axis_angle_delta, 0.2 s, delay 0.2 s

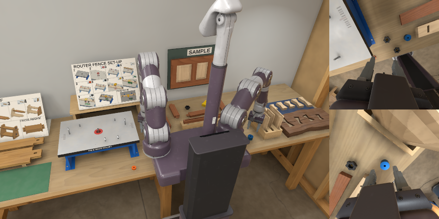R 311 -547 90, 0 0 -100, -71 -71 0, 50. L 326 178 227, 1 1 -100, -52 -85 -2, 50. Base. Camera -714 377 1173, 77 -22 -60, -27 -96 1

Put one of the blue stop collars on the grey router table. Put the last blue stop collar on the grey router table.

right position: 0.0 0.0 0.0
left position: -0.2 -10.3 -1.5; rotation: -0.08 0.04 -1.00 10.2
base: 0.0 0.0 0.0
